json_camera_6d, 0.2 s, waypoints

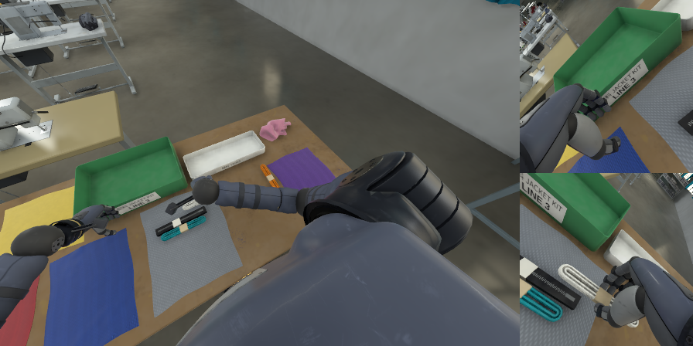R -218 95 680, 0 56 83, -55 -69 47, 21, tips 16 28 124, 21 64 125, 4 64 125, -12 62 122, -28 63 109. L -508 177 601, 0 56 83, 34 78 -52, 44, tips 15 -18 124, 21 -77 126, 4 -76 125, -13 -77 122, -27 -79 109. Base. Head -40 56. Camera 700, 0 -56 -83
{"right": {"position": [-0.218, 0.095, 0.680], "rotation": [-0.833, 0.456, -0.313, -0.553, -0.689, 0.468], "gripper": 0.021, "thumb": [0.016, 0.028, 0.124], "index": [0.021, 0.064, 0.125], "middle": [0.004, 0.064, 0.125], "ring": [-0.012, 0.062, 0.122], "little": [-0.028, 0.063, 0.109]}, "left": {"position": [-0.508, 0.177, 0.601], "rotation": [0.940, -0.279, 0.194, 0.340, 0.780, -0.525], "gripper": 0.044, "thumb": [0.015, -0.018, 0.124], "index": [0.021, -0.077, 0.126], "middle": [0.004, -0.076, 0.125], "ring": [-0.013, -0.077, 0.122], "little": [-0.027, -0.079, 0.109]}, "base": [0.000, 0.000, 0.000], "head": [-0.695, 0.976]}

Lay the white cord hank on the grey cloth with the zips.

{"right": {"position": [-0.258, 0.125, 0.667], "rotation": [-0.831, 0.457, -0.316, -0.556, -0.689, 0.466], "gripper": 0.006, "thumb": [0.014, 0.040, 0.121], "index": [0.021, 0.058, 0.123], "middle": [0.004, 0.061, 0.124], "ring": [-0.013, 0.060, 0.121], "little": [-0.028, 0.063, 0.109]}, "left": {"position": [-0.508, 0.177, 0.601], "rotation": [0.940, -0.280, 0.193, 0.340, 0.780, -0.525], "gripper": 0.044, "thumb": [0.015, -0.018, 0.124], "index": [0.021, -0.077, 0.126], "middle": [0.004, -0.076, 0.125], "ring": [-0.012, -0.077, 0.122], "little": [-0.027, -0.079, 0.109]}, "base": [0.000, 0.000, 0.000], "head": [-0.695, 0.976]}
